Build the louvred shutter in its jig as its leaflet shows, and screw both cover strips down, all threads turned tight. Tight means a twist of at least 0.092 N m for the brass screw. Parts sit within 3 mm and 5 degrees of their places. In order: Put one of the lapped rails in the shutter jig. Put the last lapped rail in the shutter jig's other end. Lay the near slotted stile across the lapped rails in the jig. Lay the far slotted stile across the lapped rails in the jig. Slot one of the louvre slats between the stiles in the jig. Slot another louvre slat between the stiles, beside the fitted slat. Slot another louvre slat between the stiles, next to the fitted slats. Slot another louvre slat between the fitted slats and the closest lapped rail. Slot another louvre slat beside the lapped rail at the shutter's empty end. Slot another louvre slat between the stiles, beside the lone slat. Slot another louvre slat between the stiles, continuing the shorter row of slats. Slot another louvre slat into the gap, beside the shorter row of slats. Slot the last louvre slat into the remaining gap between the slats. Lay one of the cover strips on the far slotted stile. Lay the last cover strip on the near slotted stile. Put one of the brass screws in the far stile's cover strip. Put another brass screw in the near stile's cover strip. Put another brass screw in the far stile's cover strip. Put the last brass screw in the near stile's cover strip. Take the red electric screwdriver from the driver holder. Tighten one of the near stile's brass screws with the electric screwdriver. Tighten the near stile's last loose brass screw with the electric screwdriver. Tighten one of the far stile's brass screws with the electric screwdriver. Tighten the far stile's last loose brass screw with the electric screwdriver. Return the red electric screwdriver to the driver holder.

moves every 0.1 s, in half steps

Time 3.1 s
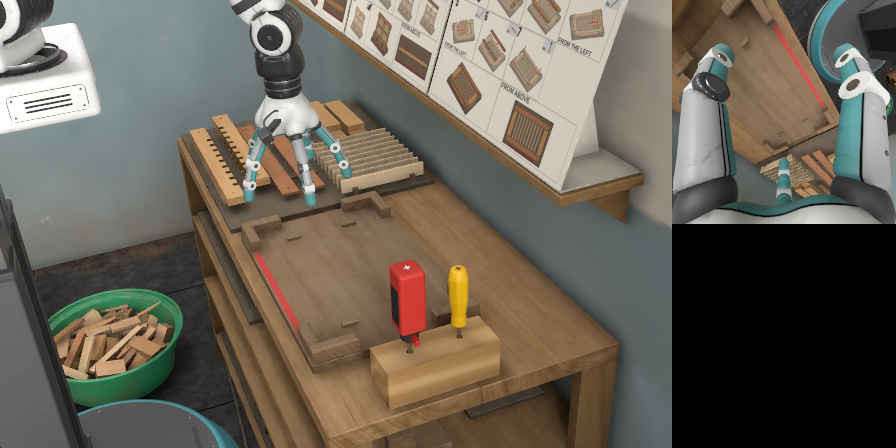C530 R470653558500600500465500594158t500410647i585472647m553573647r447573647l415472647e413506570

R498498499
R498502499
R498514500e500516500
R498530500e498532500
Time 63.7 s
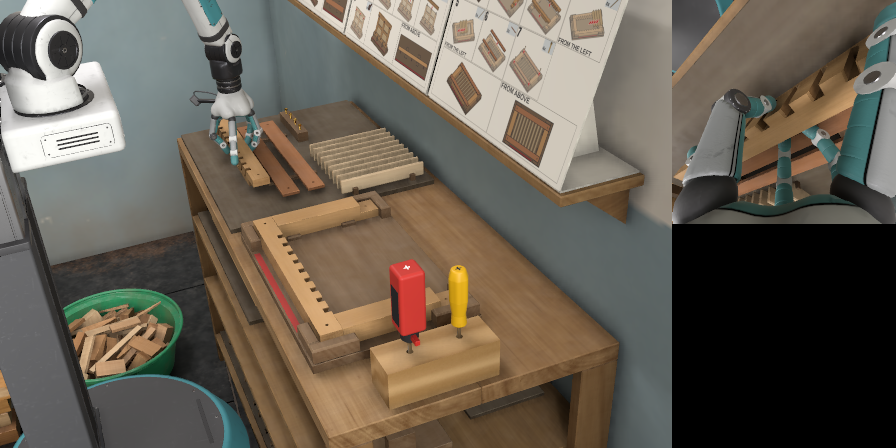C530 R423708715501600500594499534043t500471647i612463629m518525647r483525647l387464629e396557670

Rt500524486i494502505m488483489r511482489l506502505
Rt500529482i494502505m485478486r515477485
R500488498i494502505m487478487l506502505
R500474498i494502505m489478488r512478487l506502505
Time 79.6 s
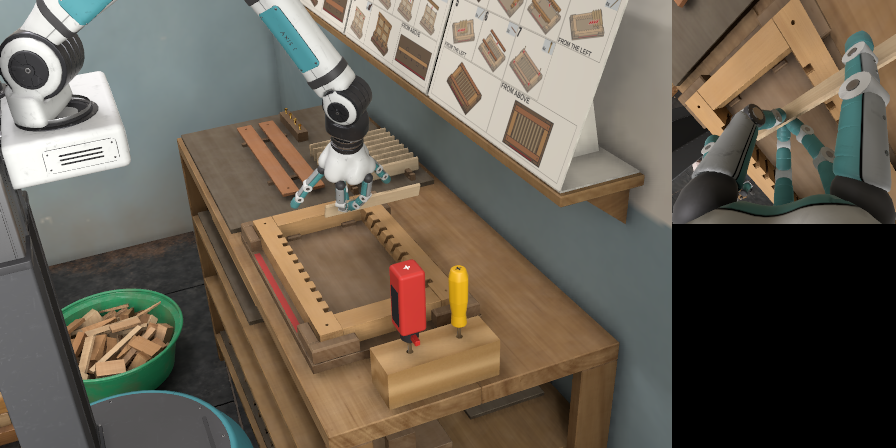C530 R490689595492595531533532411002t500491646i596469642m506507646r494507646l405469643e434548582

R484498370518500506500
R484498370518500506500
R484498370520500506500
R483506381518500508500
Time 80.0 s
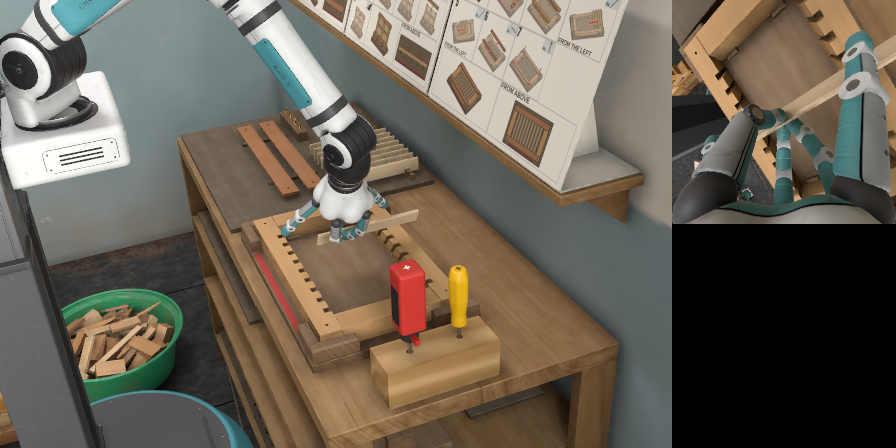C530 R487689568488589544532546417002t500491646i596469642m506507646r494507646l405469643e434554563

R479520394518500506500
R481530428514500505500
R485532473507500503500
R490524502
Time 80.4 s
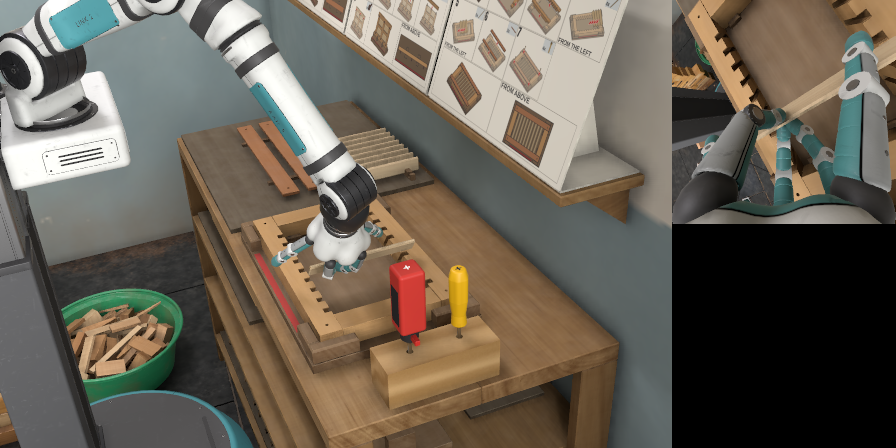C530 R483695552485583553529555422002t500491646i596469642m506507646r494507646l405469643e435564550

hold
hold
hold
R499498502
hold
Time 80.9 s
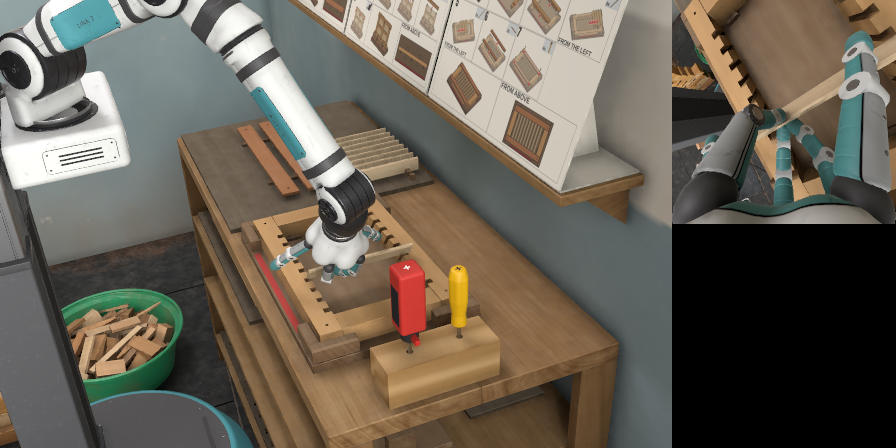C530 R483696553485584553530555422002t500491646i596469642m506507646r494507646l405469643e435565551

R497498505
R497498505
hold
Rt500527478m485480481r515480482
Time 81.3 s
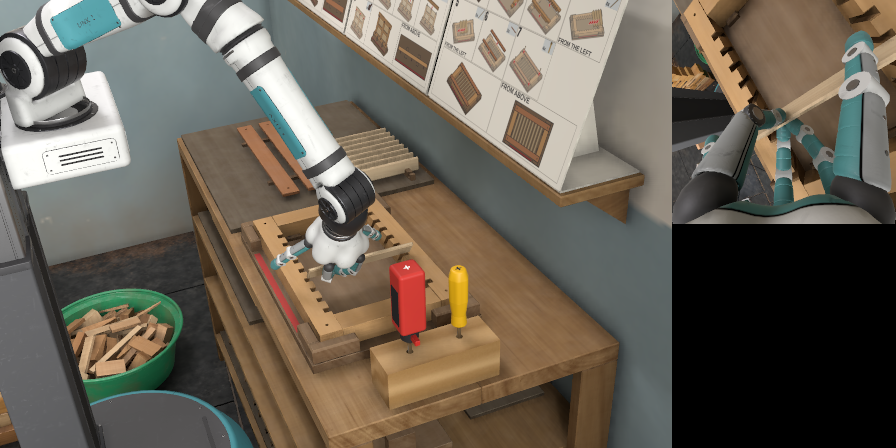C530 R483696554485584553530555422002t500491646i596469642m506507646r494507646l405469643e435565551

hold
hold
R497500503
R495504505500500498500
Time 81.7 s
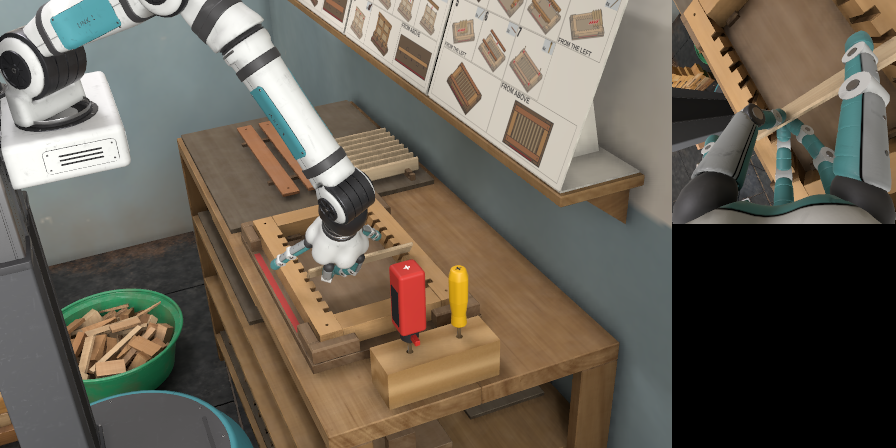C530 R483696554485584553530555422002t500491645i596469642m506507646r494507646l405469643e435565551

R494510508
R494512510
R493516512
R491520516
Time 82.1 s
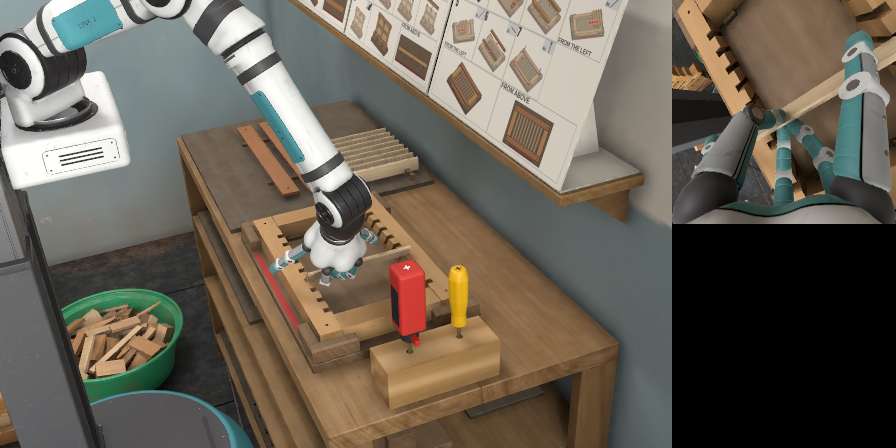C530 R482700556485584553530554422002t500491645i596469642m506507646r494507646l405469643e436566551

R492522518
R492522518
R493518514
R494512510
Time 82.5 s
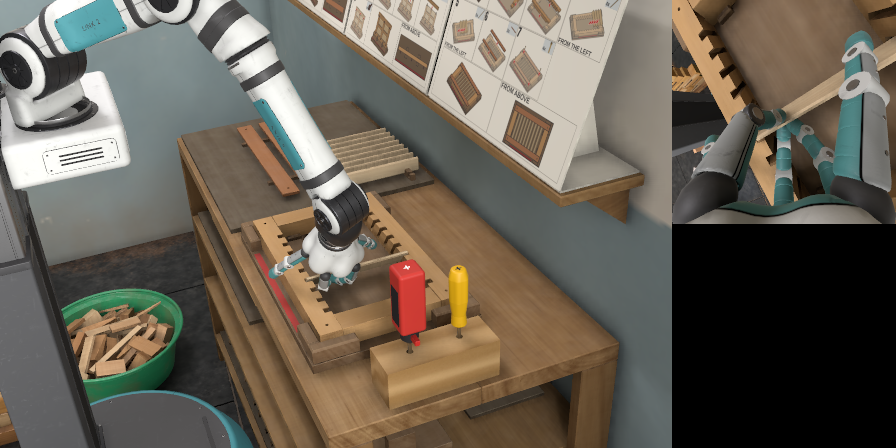C530 R481704559485584553530554422002t500491645i596469642m506507646r494507646l405469643e437568552

hold
hold
R498498500
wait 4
R498498499
hold
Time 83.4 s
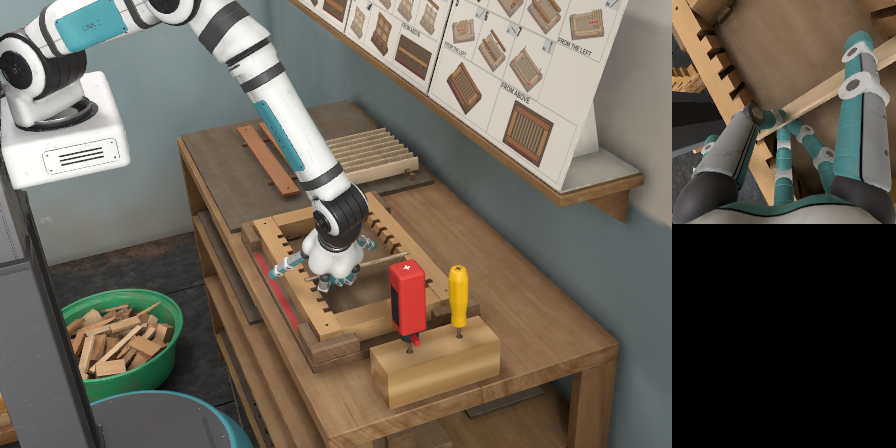C530 R480705559486584553530554422002t500491645i596469642m506507646r494507646l405469643e438568552

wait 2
Rt500519487m490486489r510486489
Rt500505498m497496498r503497498
Rt500499500m500501500r500501500
hold
